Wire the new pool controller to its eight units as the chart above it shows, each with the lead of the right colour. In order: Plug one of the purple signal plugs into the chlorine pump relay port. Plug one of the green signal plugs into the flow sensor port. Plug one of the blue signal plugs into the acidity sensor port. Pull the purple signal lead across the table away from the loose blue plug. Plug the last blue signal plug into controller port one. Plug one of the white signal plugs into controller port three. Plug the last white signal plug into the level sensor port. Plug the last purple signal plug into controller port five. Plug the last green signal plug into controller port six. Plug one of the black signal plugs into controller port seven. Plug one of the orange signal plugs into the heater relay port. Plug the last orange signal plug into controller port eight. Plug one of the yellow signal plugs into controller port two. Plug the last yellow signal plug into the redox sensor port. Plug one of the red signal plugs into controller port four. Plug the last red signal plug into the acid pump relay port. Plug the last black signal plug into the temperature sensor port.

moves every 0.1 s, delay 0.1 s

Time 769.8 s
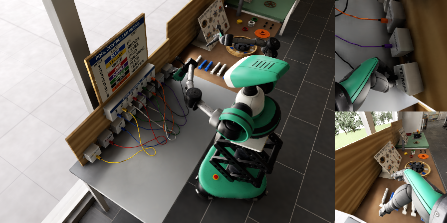C553 R578778613440571537553500585096t515488623i521606624m504606625r487607622l472604602e673770587 L508826582461557573543442569003t513464624i515437627m506455563r490457556l478458551e538780481

Lt502508500i500494500m500502503r500501504l501502502
Lt502510501i500496500m500501504l500501503
Lt501508501i500499500m500501508r500502507l501502505
Lt500503500l500501503
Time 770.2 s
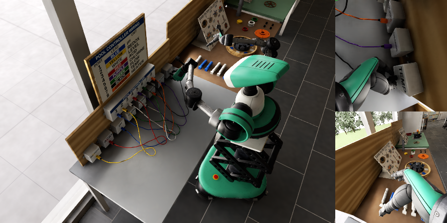C553 R578778613440571537553500585096t515488623i521606624m504606625r487607622l472604602e673770587 L508826582461557573543442569011t515470624i515432626m506456566r490458559l478459553e538780481

Lr499499503
L501498498t500499500m500500502r500500502l500500502
L503495494m500500502r500500502
L506492489m500500502
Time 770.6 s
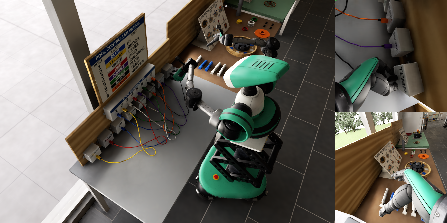C553 R578778613440571537553500585096t515488623i521606624m504606625r487607622l472604602e673770587 L508826581461557573543442569014t515473624i515433626m506457571r490459563l478460556e538780481

L511486482m500500502l500500502
L517480475r500501501
L523475471
L528472470499500500500
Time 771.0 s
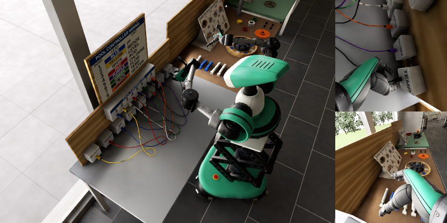C553 R578778613440571537553500585096t515488623i521606624m504606625r487607622l472604602e673770587 L513821574461556573544441568013t515473624i515433626m506457574r490459565l478460559e531777475

L531470469l501501501
L531471470
L528473472
L525476474e497477491
